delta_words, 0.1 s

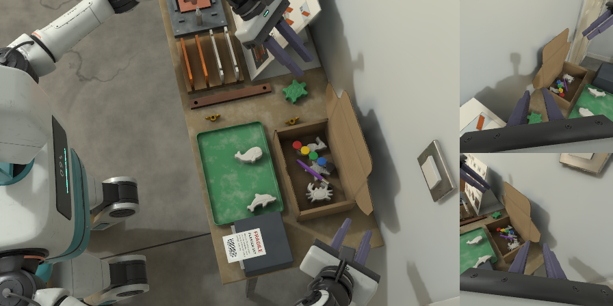R 237 1032 225, 40 64 66, 85 1 -52, 34. L 148 1031 607, 65 64 -41, -53 0 -85, 34. Base. Camera 2033, -1 93 36, 100 1 0

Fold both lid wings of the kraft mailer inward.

R right 0 L near 1 tipaway 0 B500500500
